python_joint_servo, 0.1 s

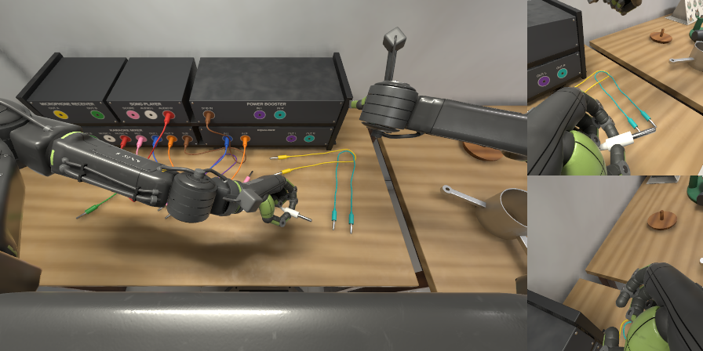R joints 80 53 -87 125 -147 100 -12, 523 -244 268, 71 24 -67, 17 -97 -17, 14, tips 17 27 106, 17 68 108, 6 44 74, -10 40 66, -22 39 59. L joints 82 36 -112 138 19 -42 118, 274 -60 189, -30 -57 -77, -88 47 0, 1, tips 18 -34 107, 19 -55 109, 7 -45 62, -10 -43 55, -22 -42 50. Torso joints 447. Base. Head 0 58. Camera 92 -1 641, 52 0 -85, 0 -100 0
right.servo_j([1.399, 0.919, -1.512, 2.174, -2.573, 1.738, -0.210])
right.gripper.move(0.014)
right.move_thumb(0.017, 0.027, 0.106)
right.move_index(0.017, 0.068, 0.108)
right.move_middle(0.006, 0.044, 0.074)
right.move_ring(-0.010, 0.040, 0.066)
right.move_little(-0.022, 0.039, 0.059)
left.servo_j([1.433, 0.620, -1.957, 2.406, 0.326, -0.734, 2.055])
left.gripper.move(0.001)
left.move_thumb(0.018, -0.034, 0.107)
left.move_index(0.019, -0.055, 0.109)
left.move_middle(0.007, -0.045, 0.062)
left.move_ring(-0.010, -0.043, 0.055)
left.move_little(-0.022, -0.042, 0.050)
torso.move(0.447)
base.move(0.000, 0.000, 0.000)
head.move(0.002, 1.017)

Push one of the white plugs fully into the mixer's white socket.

right.servo_j([1.399, 0.919, -1.515, 2.174, -2.575, 1.737, -0.207])
right.move_thumb(0.017, 0.026, 0.106)
right.move_little(-0.022, 0.040, 0.058)
left.servo_j([1.616, 0.659, -1.897, 2.478, 0.535, -0.685, 2.070])
left.gripper.move(0.000)
left.move_thumb(0.022, -0.062, 0.084)
left.move_index(0.027, -0.026, 0.081)
left.move_little(-0.021, -0.042, 0.050)
torso.move(0.448)
